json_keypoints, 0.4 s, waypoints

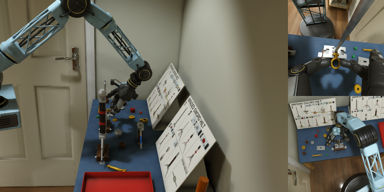R 631 20 114, -49 30 -82, 37 92 12, 24, tips 0 -26 158, 30 109 170, 0 21 160, -30 103 172. Camera 113 -1361 791, 42 82 -37, 90 -44 4
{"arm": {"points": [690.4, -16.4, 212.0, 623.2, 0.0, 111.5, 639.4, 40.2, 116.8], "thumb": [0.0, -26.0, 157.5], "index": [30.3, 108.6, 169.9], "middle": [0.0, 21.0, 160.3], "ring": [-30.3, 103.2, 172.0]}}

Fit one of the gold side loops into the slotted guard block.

{"arm": {"points": [690.7, -23.0, 207.4, 625.9, 6.4, 109.7, 636.4, 32.8, 115.0], "thumb": [0.0, -23.1, 156.7], "index": [30.3, 115.6, 164.9], "middle": [0.0, 17.8, 158.4], "ring": [-30.3, 109.7, 168.4]}}
